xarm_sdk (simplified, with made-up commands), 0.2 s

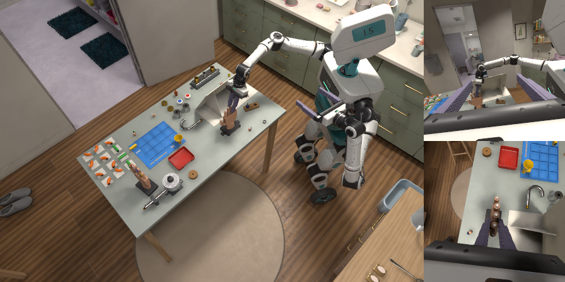R 651 -107 180, 30 19 -93, 53 -85 0, 22. L 326 146 472, 38 -92 -11, -92 -38 -2, 128. Base. Camera 871 992 1526, -4 -56 -83, -98 18 -7
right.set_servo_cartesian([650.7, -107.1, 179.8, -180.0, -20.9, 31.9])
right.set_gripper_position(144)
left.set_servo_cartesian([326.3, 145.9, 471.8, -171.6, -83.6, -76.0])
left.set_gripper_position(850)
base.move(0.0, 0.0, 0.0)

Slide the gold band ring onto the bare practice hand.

right.set_servo_cartesian([650.7, -107.1, 173.8, -180.0, -20.9, 31.9])
right.set_gripper_position(0)
